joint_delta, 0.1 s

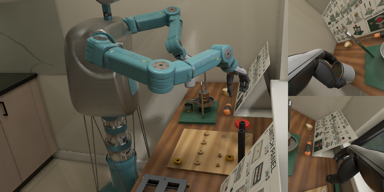R joints 78 37 -73 83 71 -57 7, 599 -155 183, 0 0 -100, 80 60 0, 54, tips 15 13 124, 24 81 125, 7 81 125. L joints 102 26 -114 121 64 -103 132, 411 175 157, -12 16 -98, -78 -63 -1, 52, tips 16 -13 124, 24 -80 125, 7 -80 125. Torso joints 338. Base. Camera 380 -1303 680, -14 91 -39, 99 10 -12

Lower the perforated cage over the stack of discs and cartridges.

R494562518497555502423501t500500500i500500500m500500500 L556418507491552525473485t501482497i499510499m500510498 B500500500
